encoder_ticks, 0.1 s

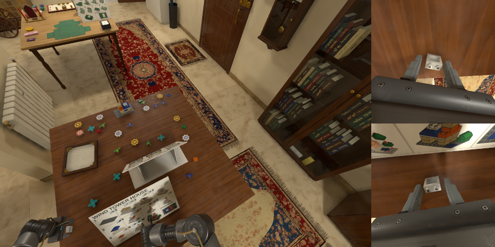R joints 88 -6 -118 89 -62 -2 -20, 452 11 32, 0 0 -100, 43 -90 0, 48. L joints 89 42 -130 57 -55 20 -158, 580 517 33, -1 0 -100, -100 0 1, 48. Torso joints 726. Base. Camera 470 -109 1156, 53 -15 -83, -20 -98 5
3047,1982,706,3060,1339,2029,1816,48,3062,2520,572,2697,1425,2277,255,48,726,0,0,2048

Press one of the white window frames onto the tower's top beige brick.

3031,1978,696,3044,1348,2022,1801,8,3043,2519,576,2689,1444,2271,256,8,726,0,0,2048
